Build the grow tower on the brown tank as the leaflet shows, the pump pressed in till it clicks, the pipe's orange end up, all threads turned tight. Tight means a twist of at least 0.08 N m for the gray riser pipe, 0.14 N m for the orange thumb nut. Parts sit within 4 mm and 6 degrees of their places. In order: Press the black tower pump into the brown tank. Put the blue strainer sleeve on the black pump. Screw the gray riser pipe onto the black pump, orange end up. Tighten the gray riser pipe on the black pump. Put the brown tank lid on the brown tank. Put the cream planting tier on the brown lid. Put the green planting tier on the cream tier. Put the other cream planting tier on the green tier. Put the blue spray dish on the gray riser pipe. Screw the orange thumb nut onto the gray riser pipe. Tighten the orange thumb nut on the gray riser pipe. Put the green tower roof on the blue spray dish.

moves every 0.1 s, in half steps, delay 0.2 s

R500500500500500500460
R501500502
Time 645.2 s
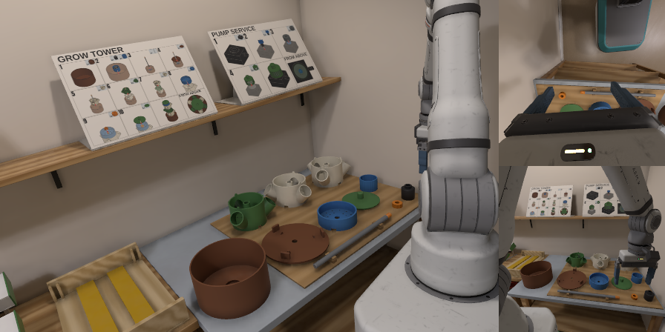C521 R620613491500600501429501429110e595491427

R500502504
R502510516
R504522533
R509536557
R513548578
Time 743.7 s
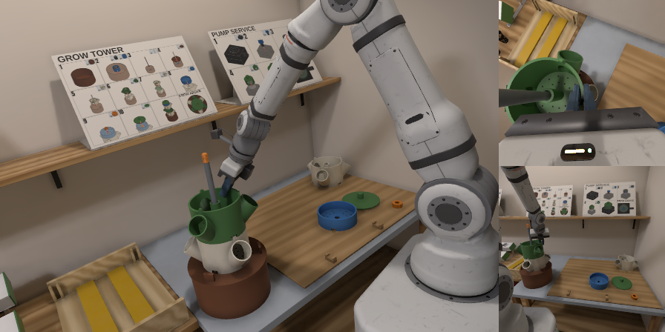C521 R465603471450584521539500592009e548492415

hold
hold
hold
hold
R500496500
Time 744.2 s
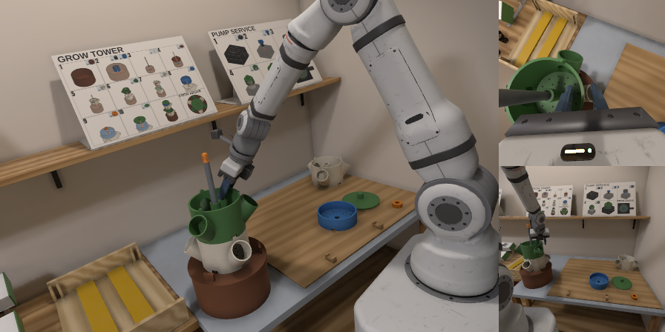C521 R465603471450584521539500592033e548492415

R500490500
R502468499
R503446503500500500503
R511434517501502502500
R523438536501504502500
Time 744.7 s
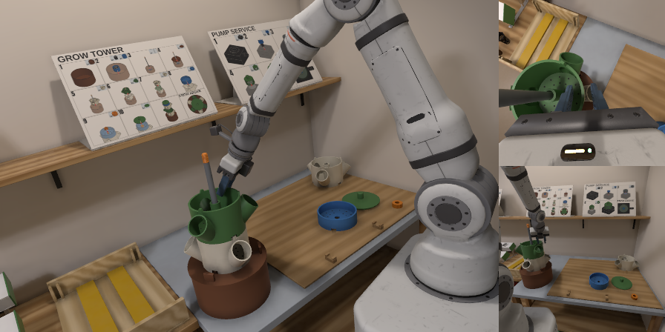C521 R465597471450584520539500592033e551490413

R538466565501508502500
R552498589501512504500
R561526607503514503500
R567538616503516503500
R569542617503516503500
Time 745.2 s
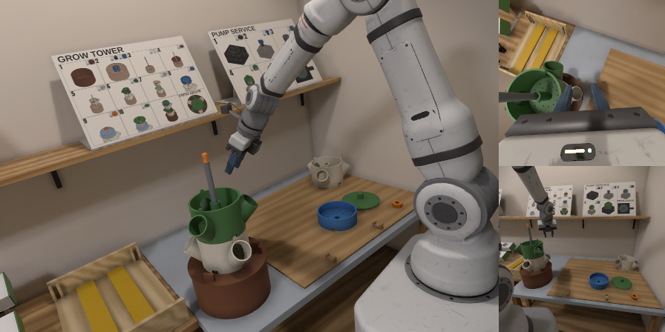C521 R476591489450583525546500589036e555490417

R570544619504516505500
R570544619504516505500
R572544618504516505500
R572542618503516503500
R572544618503516503500
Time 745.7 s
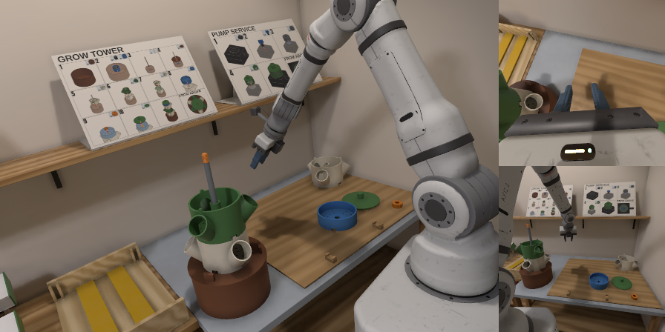C521 R493602519451580534558500582036e556497435

R570544619503516503500
R569544617506516504500
R569542617506516504500
R569542617503518503500
R570542619503518503500
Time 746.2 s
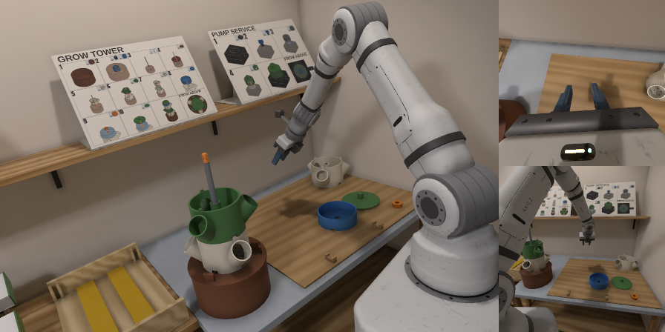C521 R511613550454577543568500573036e560511455

R570542619505516502500
R570542619506516504500
R570540619506516504500
R570542619505516502500
R569542617505516502500
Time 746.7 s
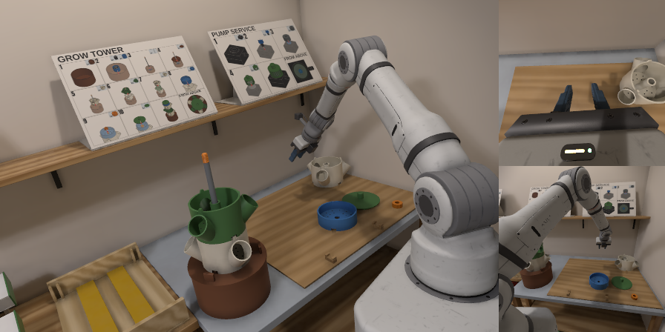C521 R529624580458575552578500563036e567531473

R565544612505516502500
R559548602505514502500
R545550577505510502500
R529548553503508503500
R513536529
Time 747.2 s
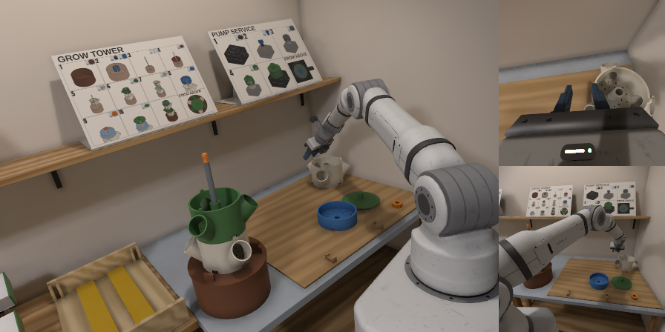C521 R546637607463572559585500553036e574560486

R505526513502502499500
R500514504
hold
hold
hold
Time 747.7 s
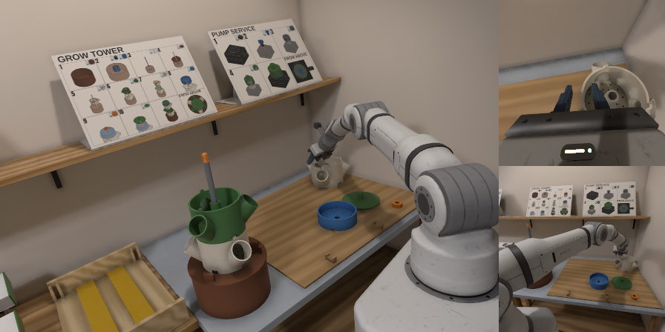C521 R547643611464571560586500552036e574571488

hold
hold
R500502500
R502508499
R501522497
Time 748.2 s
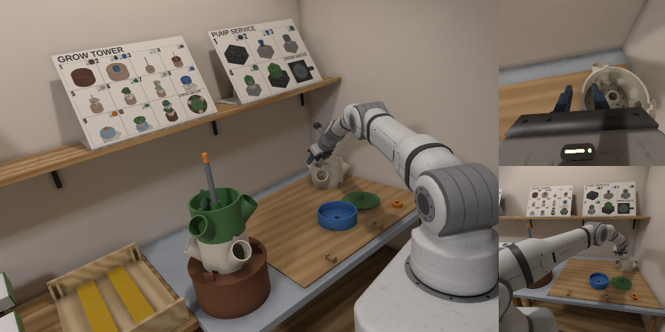C521 R547643611464571560586500552036e574571488

R502534499
R500540500
R500538500
R499528498
R500514500
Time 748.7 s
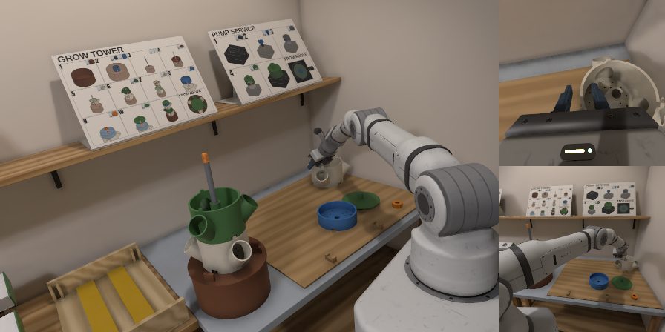C521 R547651610464571560586500552036e574577488

hold
hold
hold
R500500500500500500464
hold
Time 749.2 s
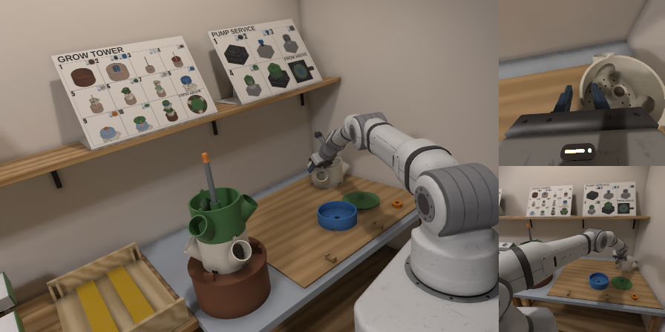C521 R547653610464571560586500552036e574578488

hold
hold
hold
hold
hold
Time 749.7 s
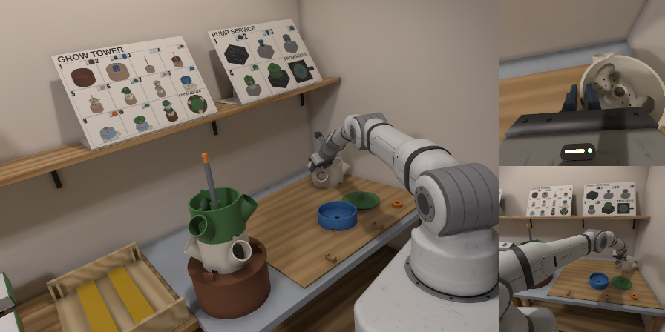C521 R547653611464571560586500552008e574579488

hold
hold
hold
R500496500
R499488498
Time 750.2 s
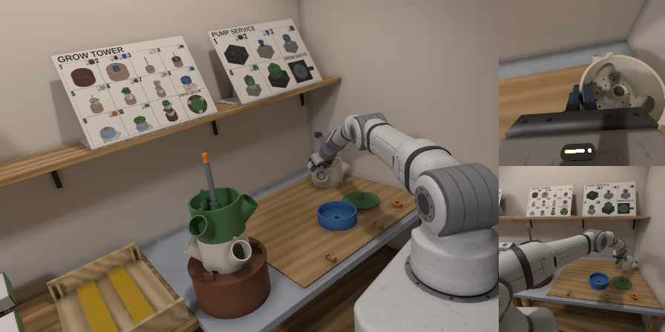C521 R547653611464571560586500552008e574579488

R497470493
R491450482502498499500
R481430462500494500500
R469420441500490500500
R458416420499486498500
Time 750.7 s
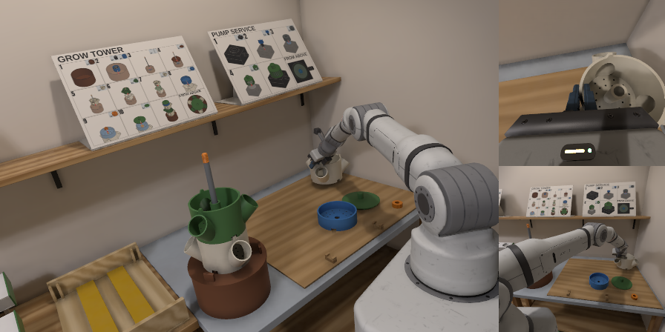C521 R545645607463571560585500553007e574566487

R450420406501482497500
R446422399500480500500
R445422397500480500500
R444422395500480500500
R442422396499480498500
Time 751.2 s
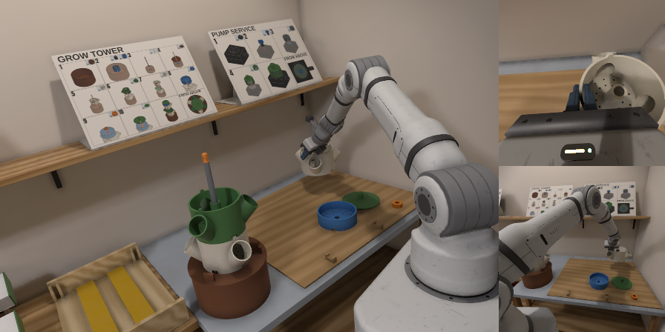C521 R533625584455571554577500564007e570533475

R444424395499480498500
R442422396500480500500
R444422395500480500500
R444422395500480500500
R445424397500480500500
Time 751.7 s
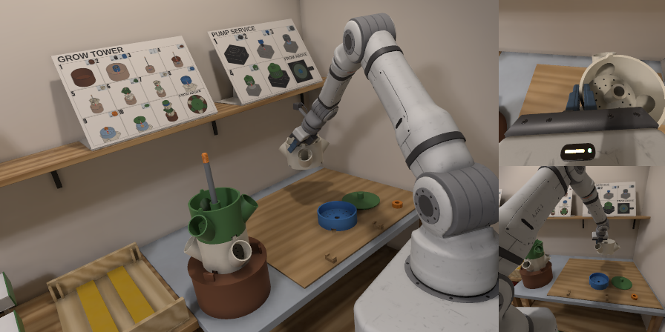C521 R519605557447571546565500576007e566510456

R443422398500480500500
R442422396500480500500
R444422395502482499500
R444422395502480499500
R445422397500480500500
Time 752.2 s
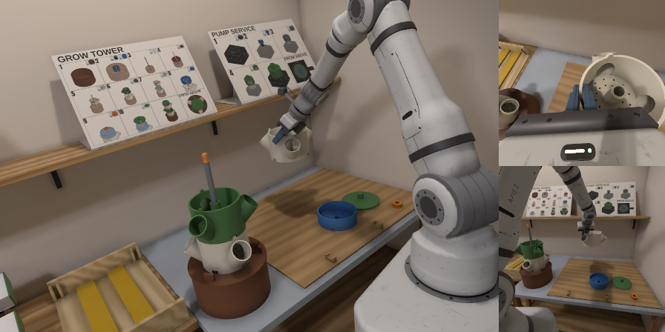C521 R505586531440571537552500585007e565495435

R445422397500480500500
R444422395500480500500
R444422395500480500500
R445422397500480500500
R445422397500482500500
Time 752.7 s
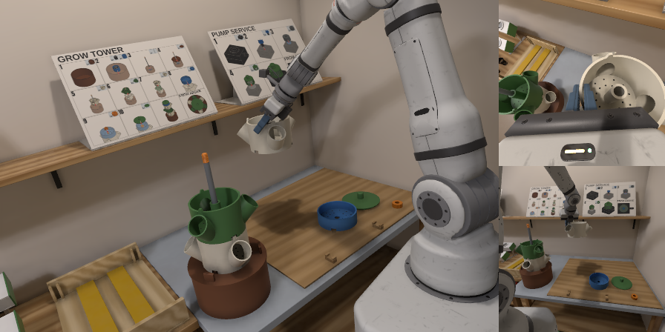C521 R492567504435571526537500593007e568486414

R445422397500482500500
R444422395500480500500
R445422397502480499500
R447426396503480501500
R445432393501482502500
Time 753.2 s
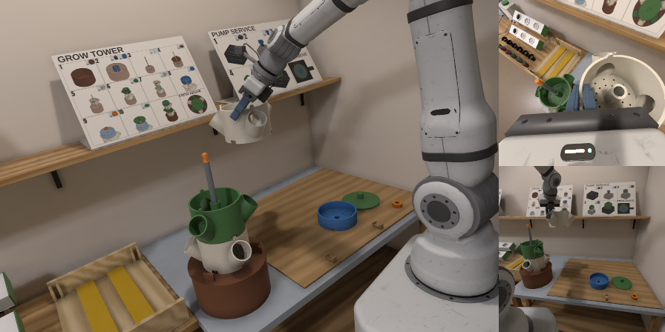C521 R478548477432572515522500598007e573483398

R445448391500482500500
R441466388500480500500
R443488393501482502500
R449508402501484502500
R461524427500488500500
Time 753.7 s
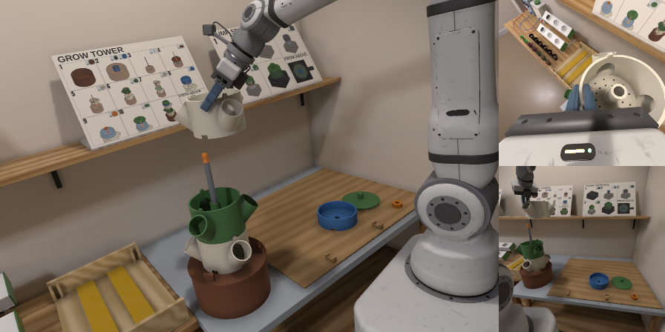C521 R464537449430571504506500600007e577482391

R473530453500492500500
R487530477
R496522491
R501512497
hold
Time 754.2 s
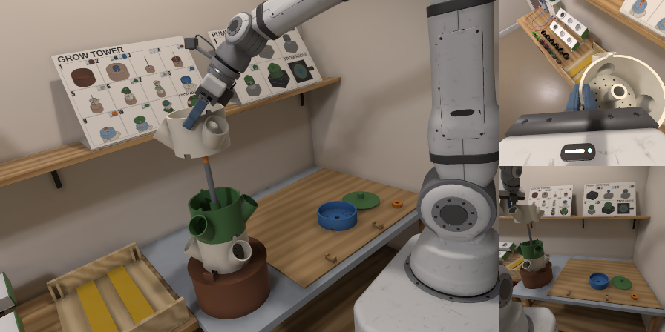C521 R458544438430571500500500600007e576482391

hold
hold
hold
R501500502
R499504503502500499500
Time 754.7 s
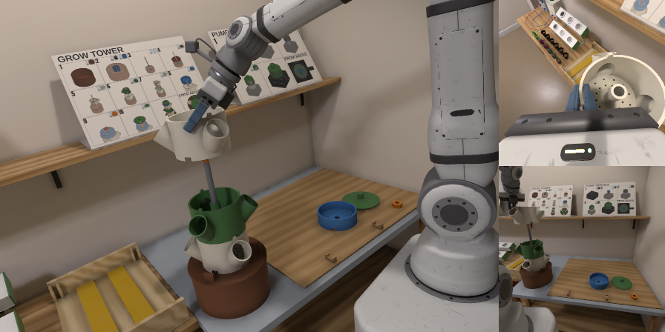C521 R458544438430571500500500600007e576482391

R499508503
R500510500
R500510500
R502510499
R501510502
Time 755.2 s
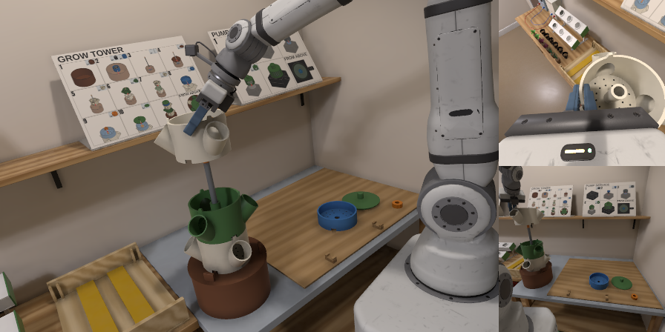C521 R457547438430572500500500600007e575482391

R501510502
R500508500
R502508499
R502506499
hold
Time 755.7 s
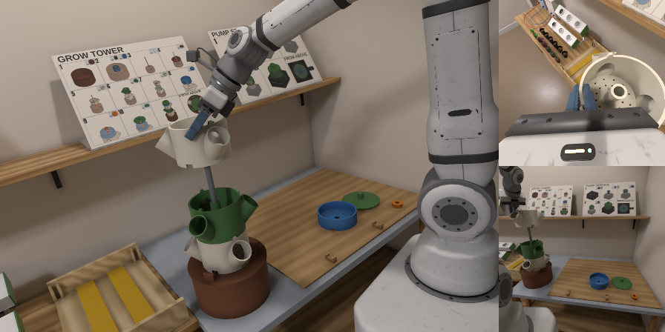C521 R457550438430572500500500600007e575482392

hold
hold
R500506500
R500518500
R500546500
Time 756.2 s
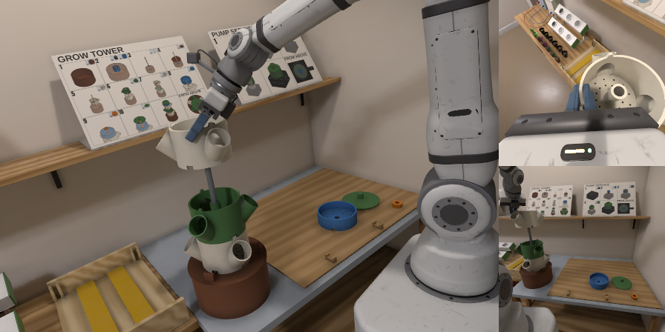C521 R458550438430572500500500600007e574482392

R502572499
R502588499
R501590502
R501578502502502499500
R503560501
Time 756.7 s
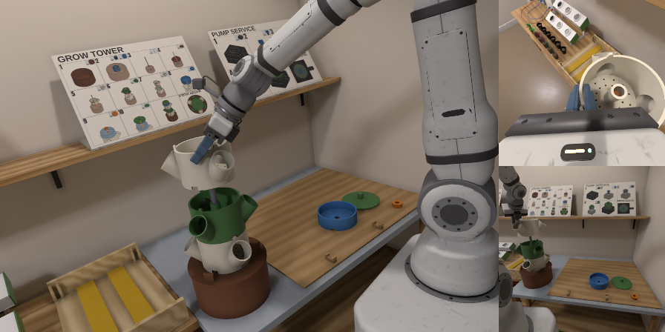C521 R457568438430571500500500600007e568483396

R502540499
R502526499
R500514500
R502506499
R502502499
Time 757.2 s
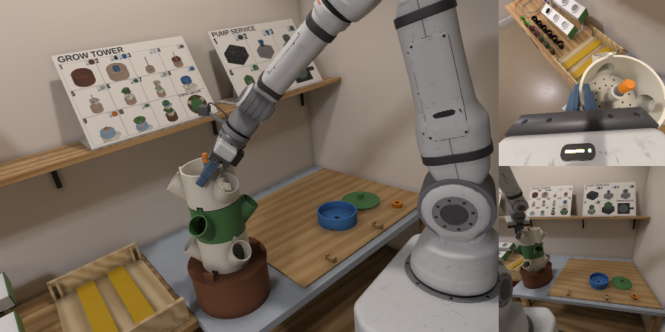C521 R457579438430572501500499600007e564484398

hold
hold
R500498500
hold
hold
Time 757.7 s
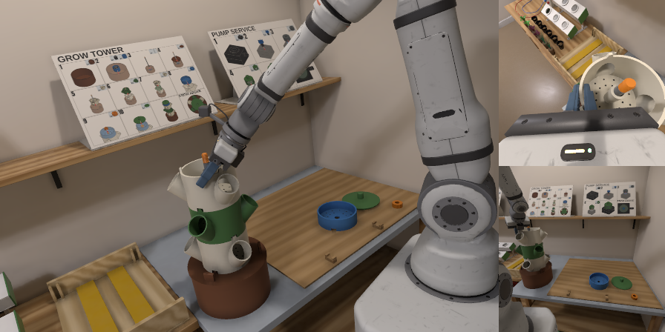C521 R457579438430572501501499600007e564484398

hold
R500500500500500500525
hold
hold
hold
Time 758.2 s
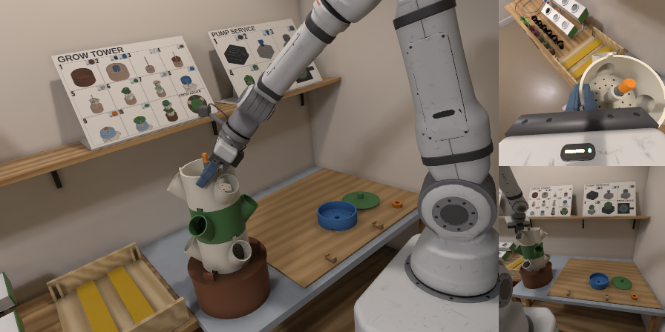C521 R457579438430572501500500600012e564484398

hold
hold
hold
hold
R500498500
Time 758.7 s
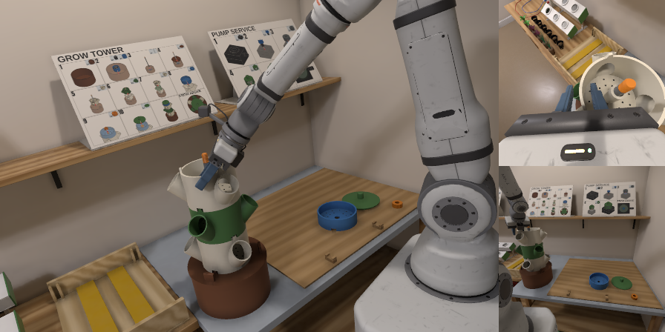C521 R457579438430572501500499600032e564484398

R500492500
R502472499
R502446499
R502414499
R503394503500500500497
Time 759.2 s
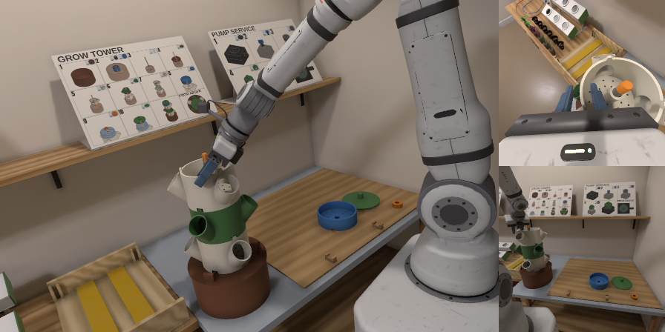C521 R458573438430572501500499600032e566484397

R515390511501500497500
R530404523500500496500
R556432538499502492500
R579462555499504487500
R600484569501504485500
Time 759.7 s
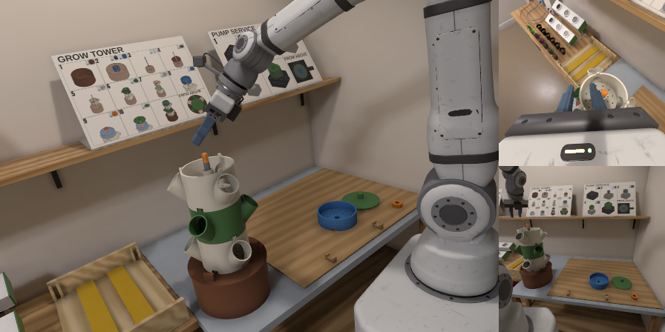C521 R464549442432574501501499600029e577482391

R608498574500504483500
R611508577500504483500
R609516576499504481500
R601532572499504481500
R591554568499506481500
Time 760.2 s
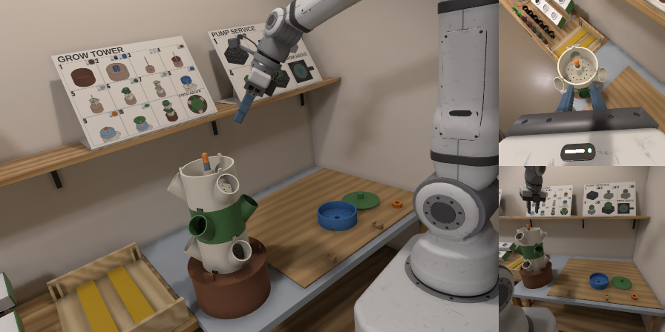C521 R491549461444583503504499600029e580482388

R575582561499506481500
R567602556499504481500
R561614551499504481500
R559616552499504481500
R558616550499504481500
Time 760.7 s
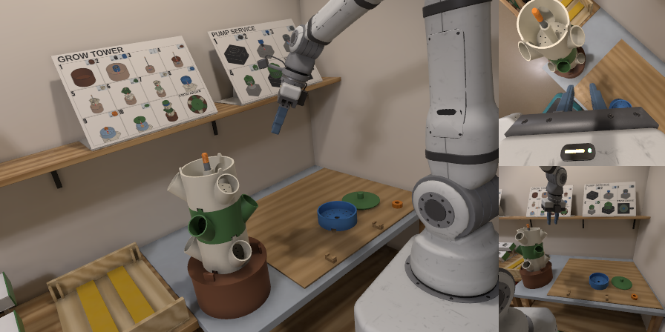C521 R510569476458591504508499600029e575483398

R558616550499506481500
R557616548500506483500
R557614548498504484500
R560614550497504482500
R558614550499506481500
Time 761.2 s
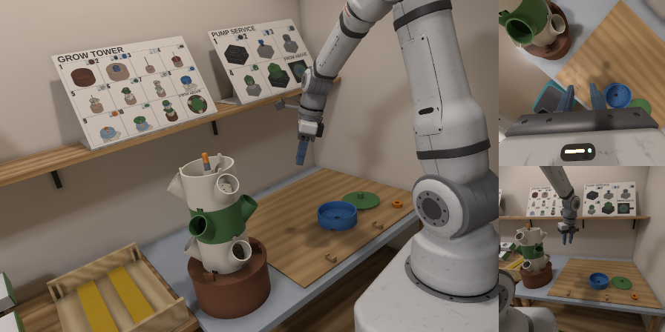C521 R525599489472596504512499599029e569488418

R557614548499506481500
R557614548497504482500
R558614550498504484500
R557614548500506483500
R554610545500506483500
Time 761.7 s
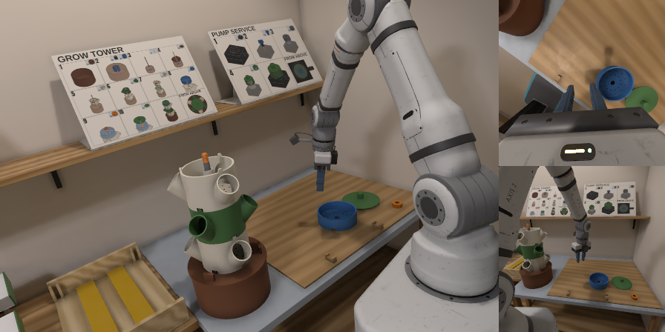C521 R540629502488599502516500599029e564500443

R548604539499504486500
R535590529498502490500
R522574519499502492500
R511548511
R503528503
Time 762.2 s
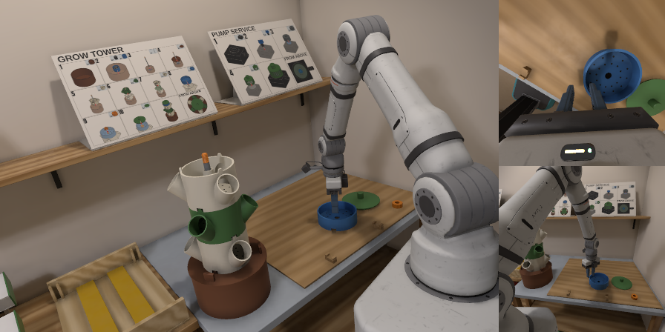C521 R550654511499600500519500598029e563517462

R501512502
hold
R500502500
hold
hold
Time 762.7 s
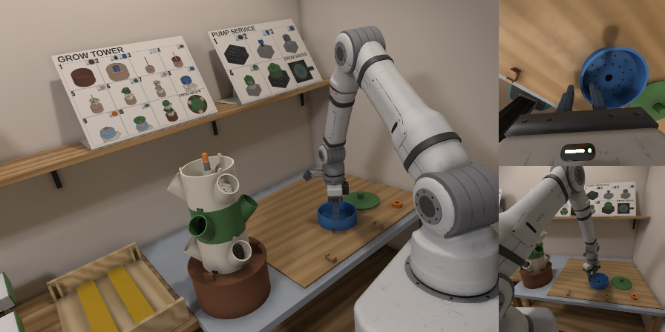C521 R551658512500600501520499598029e562520465

hold
R500502500
R500506500
R499518498500502500500
R497528499500504500500
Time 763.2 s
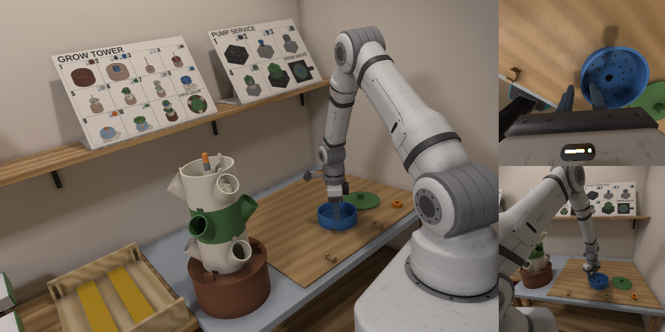C521 R551658512500600501520499598029e562520465

R498536501500504500500
R498534501500504500500
R498524501
R498512501
R500504500
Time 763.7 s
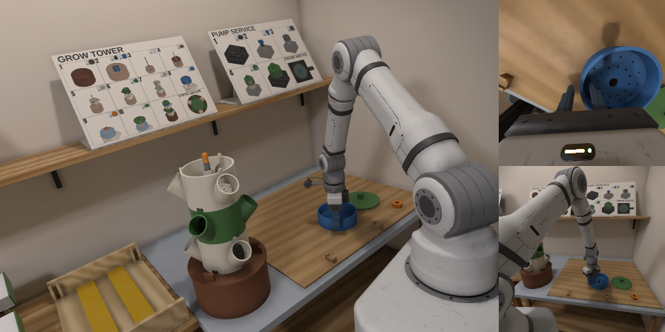C521 R550666512500600500523500597029e561526469

hold
hold
R500498500500500500470
hold
hold
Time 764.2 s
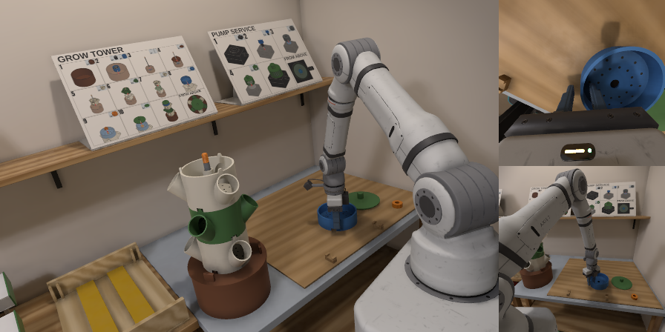C521 R550667512500600501523499597029e561526469

R500500500
hold
hold
hold
hold
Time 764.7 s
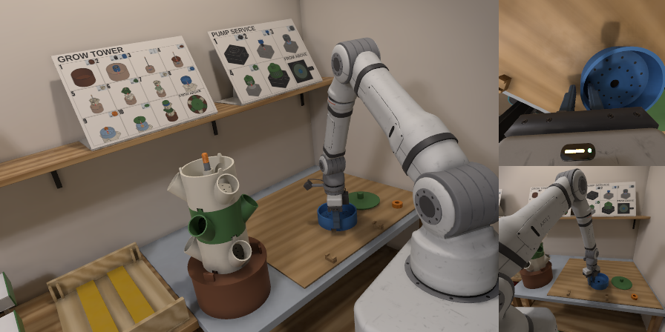C521 R550667512500600501523499597013e561526469

hold
hold
hold
hold
R500496500
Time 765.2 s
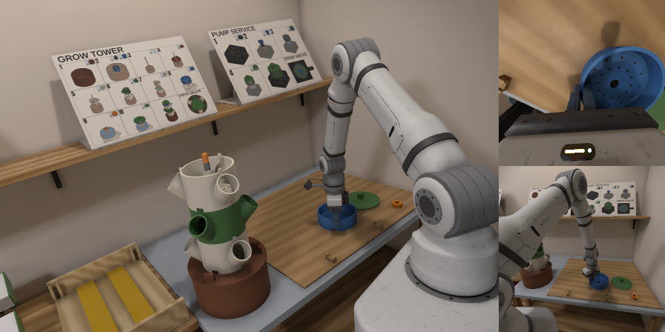C521 R550667512500600501523499597005e561526469

R500488500
R500466500
R499442498
R493412492500496500500
R484392487500490500500
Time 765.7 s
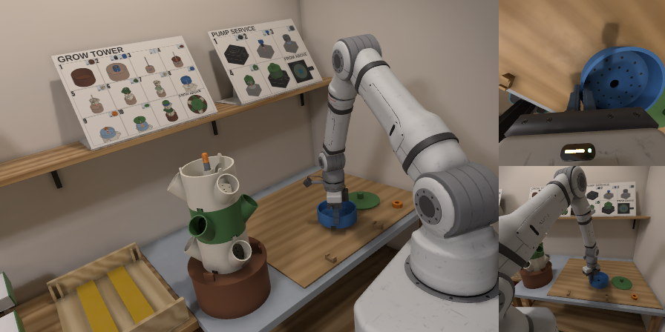C521 R550660512500600501523500597005e562522466

R469380476500480500500
R458382465500470500500
R447384456500464500500
R440386450500460500500
R437388449500458500500
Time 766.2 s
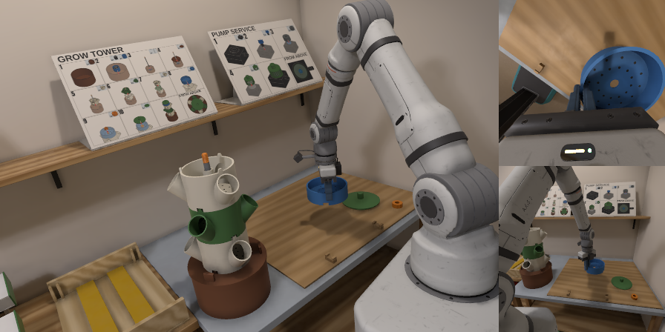C521 R542632505500600501503499600005e561503446

R437388447500458500500
R437388447500458500500
R437388449498456501500
R437388449498456501500
R437388449500458500500
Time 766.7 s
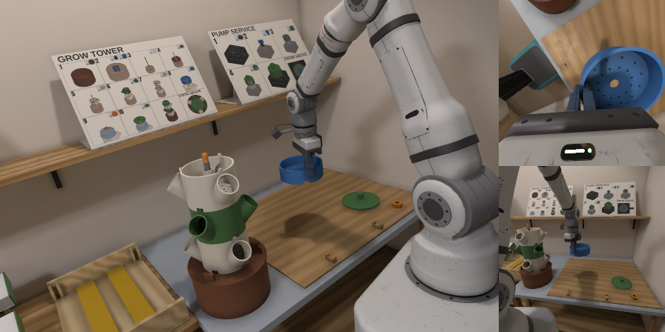C521 R526603491499600501466499594005e562491424

R437388447500458500500
R437386447500456500500
R435388450498456501500
R435388450498458501500
R435394448500458500500
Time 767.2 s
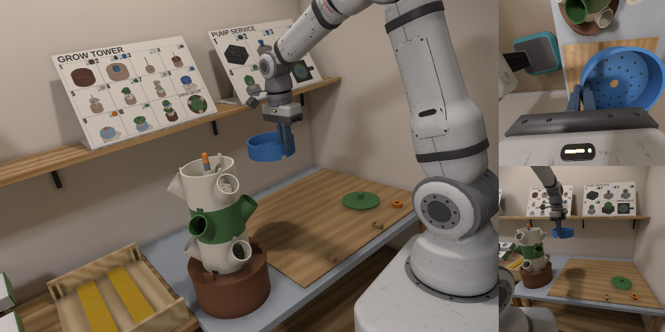C521 R510574478499600501433499574005e565486408

R431400445500458500500
R425422439500458500500
R416446434498458501500
R413478431498460501500
R416502434498464501500
